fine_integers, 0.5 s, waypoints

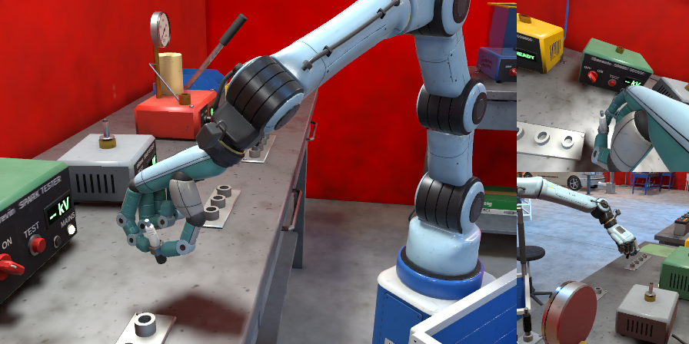R 201 749 84, -14 24 -96, 86 51 0, 7, tips 21 38 128, 22 71 130, 8 54 75, -12 51 67, -27 50 60. Camera -372 990 434, 76 -54 -35, -58 -81 0
20105,74890,8449,-14329,-25167,-2058,679,2069,3760,12787,2230,7080,12955,783,5358,7480,-1211,5088,6675,-2660,4982,6032

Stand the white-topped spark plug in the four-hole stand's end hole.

16098,79137,6700,-14024,-21729,-4560,0,2138,4523,12403,2341,6302,12568,783,5360,7471,-1227,5106,6664,-2621,4983,6017
